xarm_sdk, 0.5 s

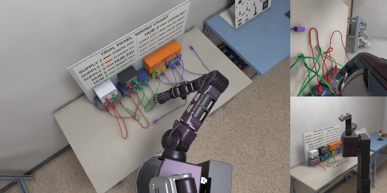R 198 -475 165, 63 -38 -68, 47 88 -6, 17, tips 13 19 104, 13 60 105, 5 36 62, -8 34 56, -18 33 50. Base. Camera 153 3 1322, 9 -37 -92, -98 -22 -1
arm.set_servo_cartesian([198.4, -474.7, 165.3, -174.9, 47.2, 155.8])
arm.set_gripper_position(177)
arm.move_thumb(13.2, 18.6, 103.9)
arm.move_index(12.8, 59.6, 105.3)
arm.move_middle(5.1, 36.3, 62.2)
arm.move_ring(-8.4, 33.6, 55.6)
arm.move_little(-18.1, 32.6, 49.9)
base.move(0.0, 0.0, 0.0)

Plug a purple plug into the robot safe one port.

arm.set_servo_cartesian([185.1, -449.4, 133.2, -176.7, 47.9, 176.2])
arm.move_thumb(13.1, 18.7, 103.9)
arm.move_index(12.7, 59.2, 105.3)
arm.move_middle(5.1, 36.4, 62.4)
arm.move_ring(-8.5, 34.4, 55.0)
arm.move_little(-17.7, 33.1, 49.5)
base.move(0.0, 0.1, 0.0)
